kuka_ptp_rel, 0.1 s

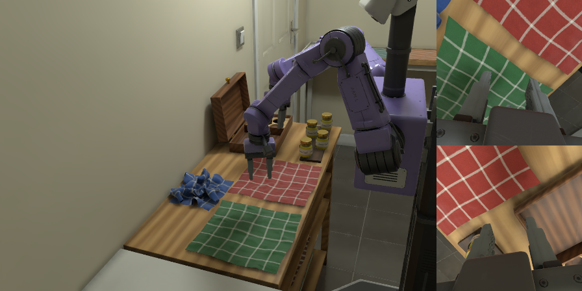R joints 133 52 52 116 -43 -85 10, 461 -192 961, 7 10 -99, 92 -38 3, 45. L joints 163 -9 14 119 18 -49 -43, 421 142 928, 0 0 -100, -92 -38 0, 49. Torso joints 687. Base. Camera 63 1287 1642, 36 -82 -45, -93 -37 -7

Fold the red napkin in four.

R: PTP_REL {A1 -1.46, A2 -1.14, A3 -0.23, A4 0.98, A5 -1.44, A6 1.17, A7 -1.03}
L: PTP_REL {A1 -1.58, A2 -0.31, A3 1.44, A4 -0.67, A5 -1.68, A6 1.05, A7 -1.43}
